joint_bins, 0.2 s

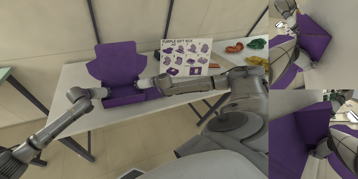R joints 31 78 -67 109 -14 -10 26, 621 -341 831, 73 -17 -66, 24 97 0, 2, tips 16 37 134, 25 56 135, 6 56 135, -12 56 133. L joints 45 25 -57 101 40 -46 -44, 660 -78 825, 67 -15 -73, 23 97 1, 10, tips 16 -36 133, 24 -62 133, 6 -63 135, -12 -64 130. Torso joints 686. Base. Head -27 46. Camera 123 -40 1386, 62 -32 -72, -46 -89 0

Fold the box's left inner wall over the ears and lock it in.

154 147 105 143 147 129 131 46 127 123 128 128 136 128 128 136 128 128 135 128 136 131 129 132 142 118 133 65 127 135 129 128 121 129 128 121 128 128 122 128 128 128 128 128 128 128
